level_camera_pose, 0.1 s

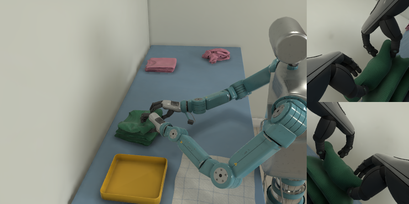R -22 872 1319, -71 69 17, -69 -72 2, 37, tips 15 21 124, 21 73 126, 4 73 126. L -67 872 1230, -55 68 48, 41 72 -55, 37, tips 15 -21 124, 21 -73 125, 4 -73 125. Base. Camera 966, -2 52 86, 100 4 0
R494718580429569517431428502037t500500500i500500500m500500500 L483718558445568548541572445037t500500500i500500500m500500500 B500500500

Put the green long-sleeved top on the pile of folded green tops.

R496718579429569517431428502037m500501499 L485718557445569548542572444037i500500499
